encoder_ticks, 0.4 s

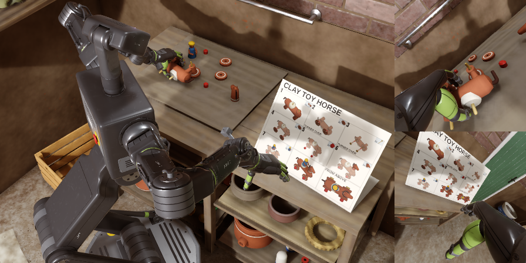R joints 19 118 -24 138 77 -42 52, 353 -347 197, 0 0 -100, 100 0 0, 96, tips 15 -12 123, 21 106 124, 4 106 125, -13 107 122, -28 104 102. L joints 33 102 -73 123 -9 -37 113, 390 474 56, 33 9 -94, -90 -28 -34, 66, tips 15 -6 124, 24 -87 125, 7 -88 125, -10 -40 66, -21 -39 59. Torso joints 351. Base. Camera -204 -1163 1359, 28 66 -70, 91 -41 -3
2269,3392,1779,3617,2921,1572,2643,96,15,-12,123,21,106,124,4,106,125,-13,107,122,-28,104,102,2423,3203,1213,3451,1940,1629,3328,66,15,-6,124,24,-87,125,7,-88,125,-10,-40,66,-21,-39,59,351,0,0,2048

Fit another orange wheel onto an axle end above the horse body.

2267,3391,1781,3617,2921,1571,2644,96,15,-12,123,21,106,124,4,106,125,-13,107,122,-28,104,102,2399,3242,1369,3510,2214,1566,3167,65,15,-7,124,24,-86,125,7,-87,125,-10,-40,66,-21,-39,59,351,0,0,2048
